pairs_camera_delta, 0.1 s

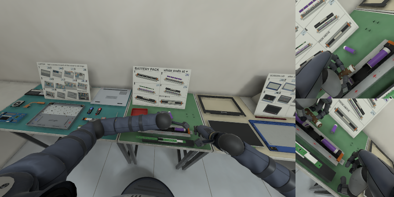R 283 230 569, 0 71 71, -2 -71 71, 15, tips 17 26 107, 17 68 108, 6 43 74, -9 40 66, -21 39 59. L 107 164 631, 0 70 71, -26 68 -68, 5, tips 18 -32 106, 18 -60 108, 7 -44 63, -10 -42 56, -22 -42 51. Base. Camera 612, 0 -71 -71

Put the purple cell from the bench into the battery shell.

R: position x=-17 y=-23 z=+17 rotation rx=+0.0 ry=-6.4 rz=-6.4 grip=+1 thumb thumb_x=+0 thumb_y=+0 thumb_z=+0 index index_x=-1 index_y=+0 index_z=+0 middle middle_x=+0 middle_y=+0 middle_z=+0 little little_x=+0 little_y=+0 little_z=+0 | L: position x=-30 y=-15 z=+14 rotation rx=-0.5 ry=+6.7 rz=+6.0 grip=-5 thumb thumb_x=+0 thumb_y=-5 thumb_z=-3 index index_x=+1 index_y=+7 index_z=-3 middle middle_x=+0 middle_y=-1 middle_z=-1 ring ring_x=-1 ring_y=-2 ring_z=-1 little little_x=+1 little_y=+1 little_z=+1 | base forward=+0 left=+0 turn_left=+0.0
